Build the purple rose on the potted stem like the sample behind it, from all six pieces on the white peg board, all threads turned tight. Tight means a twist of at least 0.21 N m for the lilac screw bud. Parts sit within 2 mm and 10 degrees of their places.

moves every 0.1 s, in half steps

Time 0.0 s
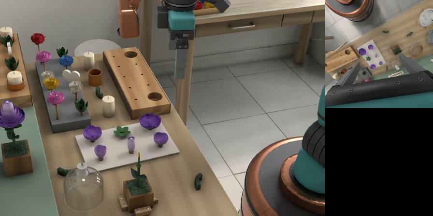C536 R515634475500600500510500400110

R502498502
E501510
E505535
E509565
E513586
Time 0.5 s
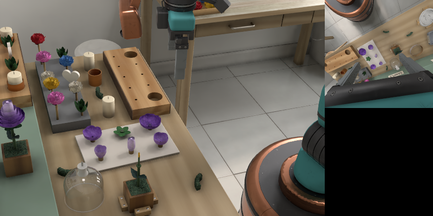C536 R515635475500600500510500400110

E513585
E509562
hold
hold
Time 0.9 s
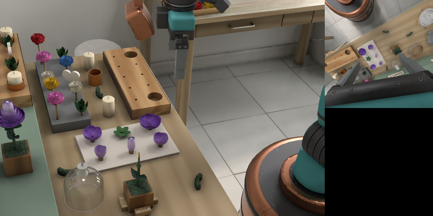C536 R515635475500600500510500400110

hold
hold
hold
hold
R479502494500492500485
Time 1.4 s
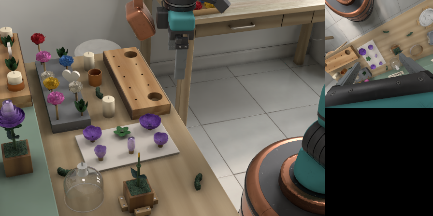C536 R515635475500600500510500400110

R453510485500484500471
R424536476500480500500
R415562474500478500486
R419586476500478500500
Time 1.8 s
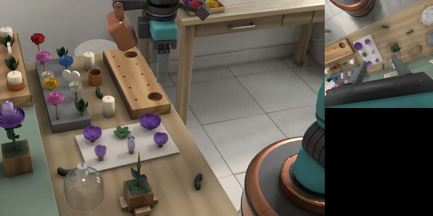C536 R504640471500600500521500402067

R433594480500478500485
R452584486500478502500
R469562491499480502500
R486536498499486502500
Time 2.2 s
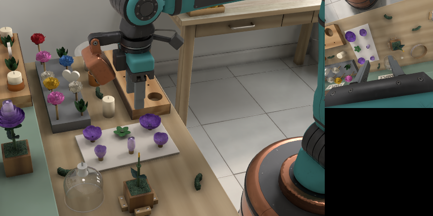C536 R493656467500600500534500406052

hold
hold
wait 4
R503496503
R503494503
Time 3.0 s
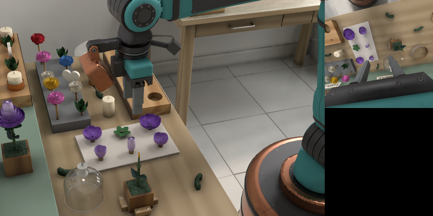C536 R492658467500600500537500407052

hold
hold
hold
R496496526
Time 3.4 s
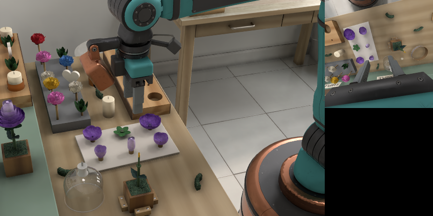C536 R493658467500600500537500407052

R490498554
R480506589
R477518607
R475540613
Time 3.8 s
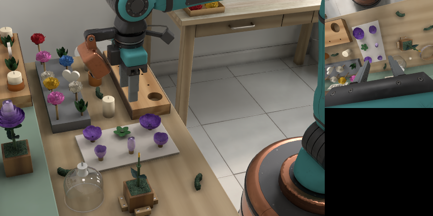C536 R489660483500600500536500407052

R475560606500500500500
R480582589
R485598571
R491610550
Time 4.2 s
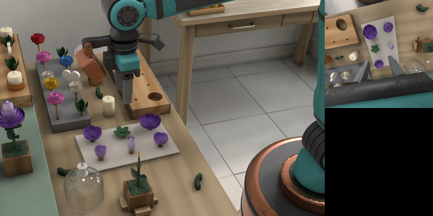C536 R485675498500600500537500407052

R494612532
R498596516
R499570508
R501538503
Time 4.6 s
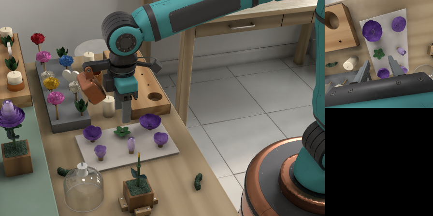C536 R484692501500600500537500407052

hold
R502500501
hold
hold
R501518503
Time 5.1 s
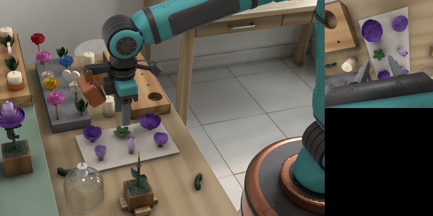C536 R484693501500600500537500407052

R501538503
R499554502
R502552501
R502540501
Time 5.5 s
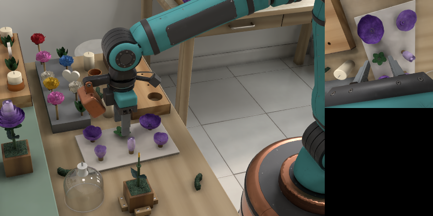C536 R484703501500600500537500407052

R504528501
R502514501
hold
hold
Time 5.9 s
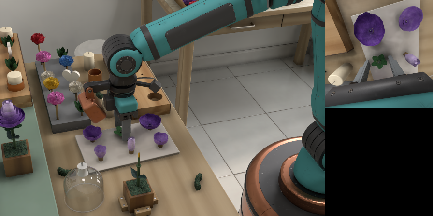C536 R484706501500600500537500407052

R502498501500500500497
R502498501500500500496
R502498501500500500497
hold
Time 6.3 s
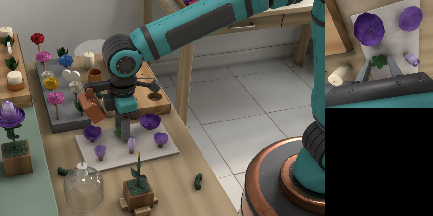C536 R484706501500600500537500407046

R501496503500500500497
hold
R501496503500500500497
R502498501
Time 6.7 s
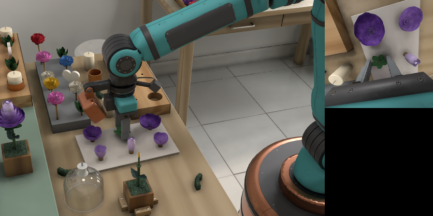C536 R484706501500600500537500407043

hold
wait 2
R502472501
R501442498
R504406491
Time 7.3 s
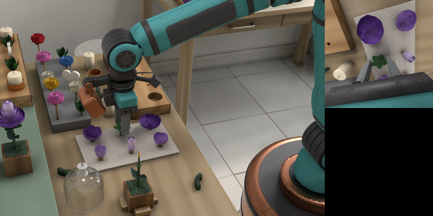C536 R484700501500600500537500407043

R506388479
R512382459
R515388439
R520404417
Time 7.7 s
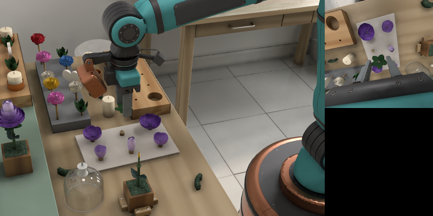C536 R486680493500600500537500407043

R524420402
R526438390
R529452382
R530466379
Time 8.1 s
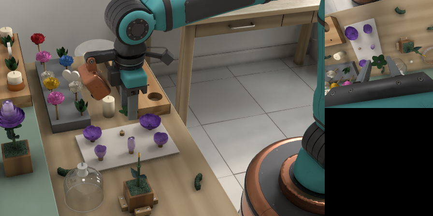C536 R490669473500600501537501407043

R531478377
R531486377
R530492381
R524498400
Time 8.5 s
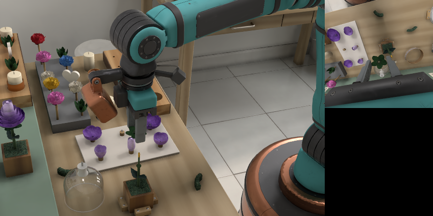C536 R496667451500600501537501407043

R520498428
R510500463
R505498487
hold
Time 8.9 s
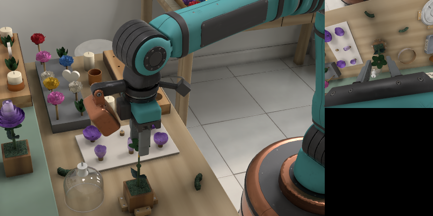C536 R497667443500600501537501407043

hold
hold
R502502501
R502506501
R502510501
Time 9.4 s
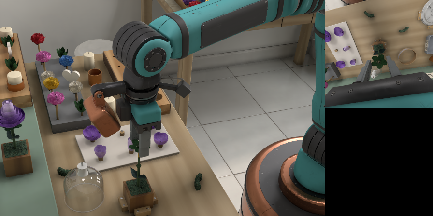C536 R497668443500600500537500407043

R501510503
R503510503
R503510503
R503510503
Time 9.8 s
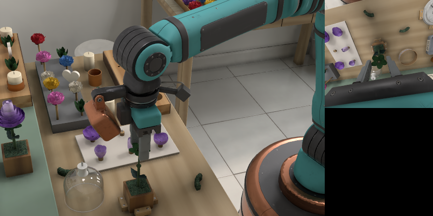C536 R497671443500600500537500407043

R501510503
R501510503
R502510501
R502510501
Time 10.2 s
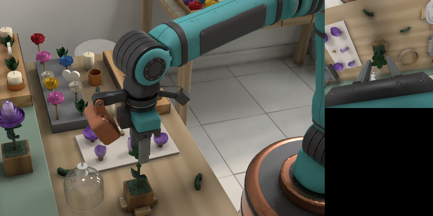C536 R497673443500600500537500407043

R502510501
R501510503
R501510503
R501510503
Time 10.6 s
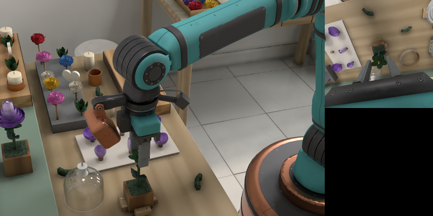C536 R497675443500600500537500407043

R501510503
R503510503
R504510501
R502510501
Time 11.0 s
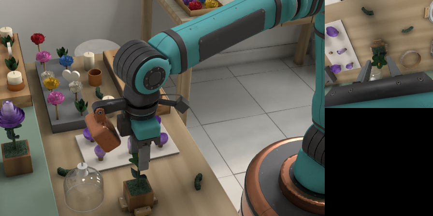C536 R497678443500600500537500407043

R502510501
R501510503
R501510503
R501510503
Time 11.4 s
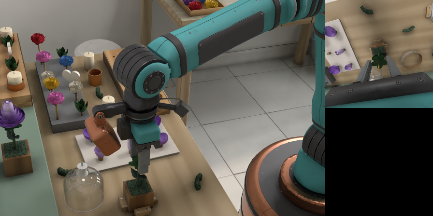C536 R497680443500600500537500407043

R501510503
hold
hold
hold
R502498501500500500509
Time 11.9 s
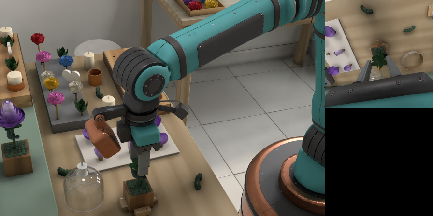C536 R497681443500600500537500407043

hold
hold
hold
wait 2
R503470503
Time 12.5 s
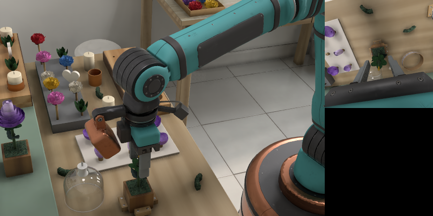C536 R497682443500600500537500407052

R502442507
R503410519
R503404536
R507424565
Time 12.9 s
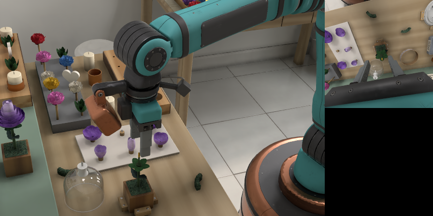C536 R498667447500600500537500407052

R508458594500500500517
R512488617
R514502628
R515510633
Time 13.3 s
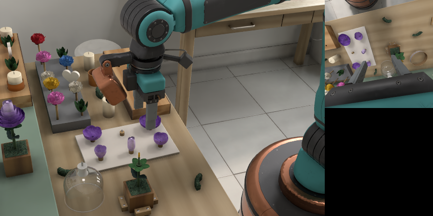C536 R499665467500600500537500407069

R512518634
R511526631500500500500
R512534629
R512548623
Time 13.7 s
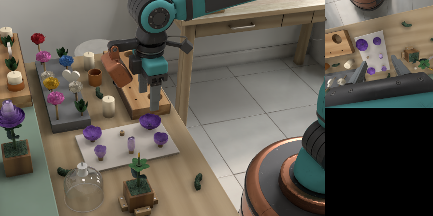C536 R501670491500600499537499407069

R511562614
R508584594
R508596574
R506590545
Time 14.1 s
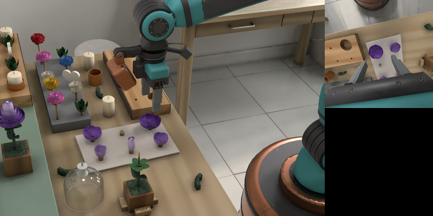C536 R503686507501600500537499407069

R503570525
R502540507
hold
hold
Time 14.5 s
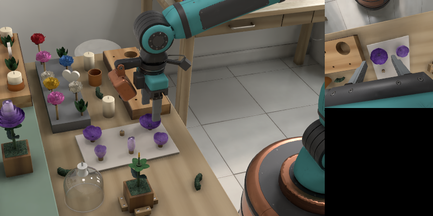C536 R503693509500600500537500407069

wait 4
R503498499
hold
hold
hold
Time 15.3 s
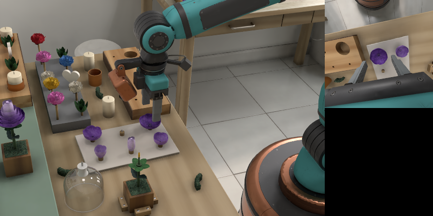C536 R503693508500600500537500407069

R501512503
R499526502
R499536502
R500536500
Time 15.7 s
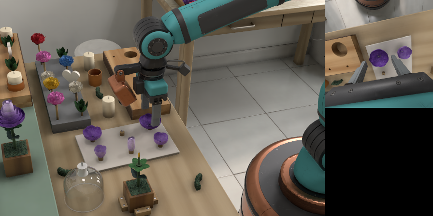C536 R502698509500600500537500407069

R502528501
R504520501
hold
R502502501
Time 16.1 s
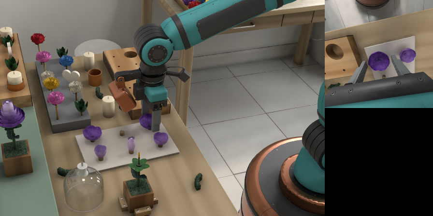C536 R503702509500600500537500407069

hold
R502498501500500500497
R502498501500500500496
hold
R502498501499500502497
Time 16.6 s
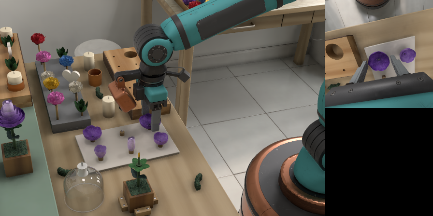C536 R502702509500600500537500407065

hold
R502498501500500500497
hold
R502498501500500500497
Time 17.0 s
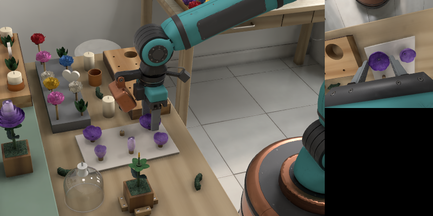C536 R502702509500600500537500407059

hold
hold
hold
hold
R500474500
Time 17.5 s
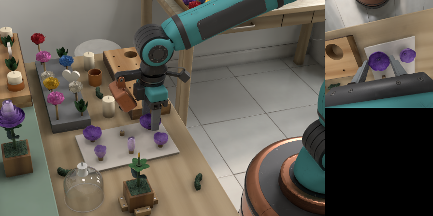C536 R503702509500600500537500407059

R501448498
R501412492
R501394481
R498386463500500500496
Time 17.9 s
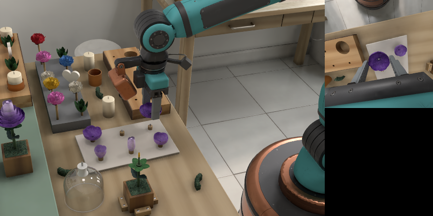C536 R503689507500600500537500407059

R496392445500500500508
R495406425
R495422408
R492440394
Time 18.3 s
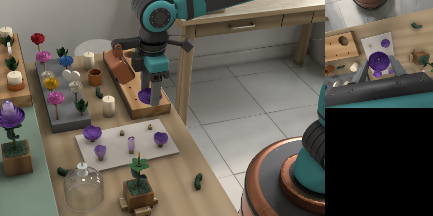C536 R501672495500600500537500407059

R491454387
R490468382
R493478381
R494486379
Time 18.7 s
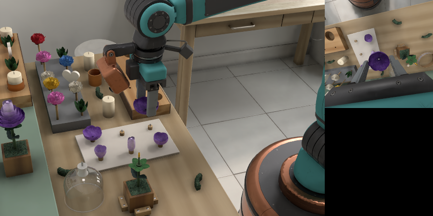C536 R499665474500600500536501407059

R494492377
R492498379
R491504385
R493510409
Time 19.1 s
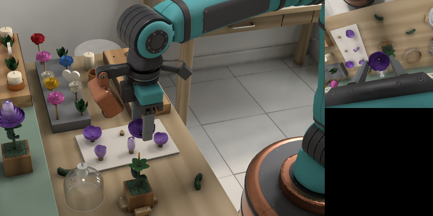C536 R498665452500600501537501407059

R496514438
R499508470
R502502490
R502498501
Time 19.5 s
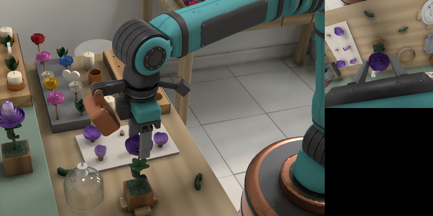C536 R497667443500600500537500407059

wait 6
R501496503
hold
hold
R503500503
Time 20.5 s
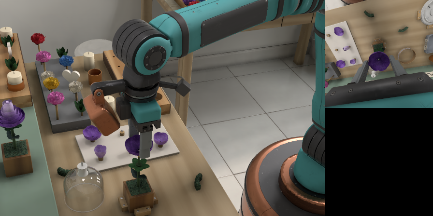C536 R497667443500600500537500407059

R503504503
R503508503
R501508503
R501510503
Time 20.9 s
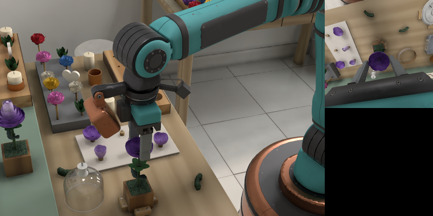C536 R497669443500600500537500407059

R501510503
R501510503
R501510503
R501510503
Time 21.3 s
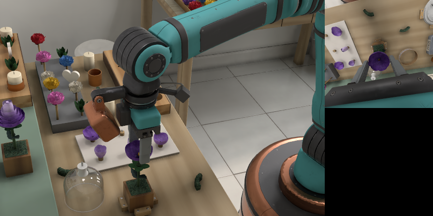C536 R497671443500600500537500407059

R502510501
R502510501
R502510501
R503510503
